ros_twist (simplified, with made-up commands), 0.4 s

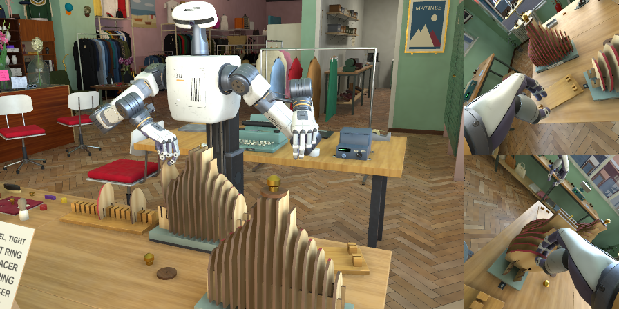R 468 161 265, -4 6 -100, -24 97 7, 2, tips 16 40 123, 22 58 124, 5 57 122, -10 40 66, -21 39 59. L 284 546 300, 0 0 -100, -88 -47 0, 23, tips 15 -28 124, 23 -66 126, 6 -66 125, -10 -40 66, -22 -39 60. Base. Camera 1473 1045 637, -82 -51 -26, -53 85 -1

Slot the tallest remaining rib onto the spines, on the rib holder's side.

right_twist: {linear: {x: 0.000, y: 0.001, z: -0.025}, angular: {x: 0.00, y: 0.00, z: 0.00}}
right_gripper: {position: 0.000}
right_thumb: {thumb_x: 0.000, thumb_y: 0.000, thumb_z: 0.000}
right_index: {index_x: 0.000, index_y: 0.000, index_z: 0.000}
right_middle: {middle_x: 0.000, middle_y: 0.000, middle_z: 0.000}
right_ring: {ring_x: 0.000, ring_y: 0.000, ring_z: 0.000}
right_little: {little_x: 0.000, little_y: 0.000, little_z: 0.000}
left_twist: {linear: {x: 0.000, y: 0.000, z: 0.000}, angular: {x: 0.00, y: 0.00, z: 0.00}}
left_gripper: {position: 0.023}
left_thumb: {thumb_x: 0.000, thumb_y: 0.000, thumb_z: 0.000}
left_index: {index_x: 0.000, index_y: 0.000, index_z: 0.000}
left_middle: {middle_x: 0.000, middle_y: 0.000, middle_z: 0.000}
left_ring: {ring_x: 0.000, ring_y: 0.000, ring_z: 0.000}
left_little: {little_x: 0.000, little_y: 0.000, little_z: 0.000}
cmd_vel: {linear: {x: 0.000, y: 0.000}, angular: {z: 0.000}}
